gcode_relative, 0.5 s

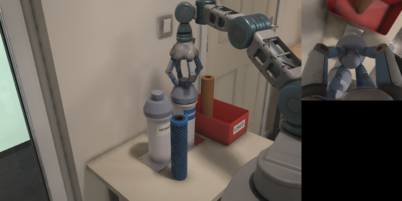R 511 -329 297, 0 0 -100, -81 58 0, 51, tips 0 -35 156, 36 0 157, 0 35 156, -35 0 157. Camera 6 592 716, 53 -73 -43, -82 -57 -5

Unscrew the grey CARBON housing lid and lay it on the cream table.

G91 G1 X0.2 Y-0.6 Z-0.3 A0.1 B0.1 C-48.1 S55.9
M100 (thumb) 0.0 -1.0 0.6
M100 (index) 1.5 0.0 1.0
M100 (middle) 0.0 1.1 0.5
M100 (ring) -1.6 0.0 1.0
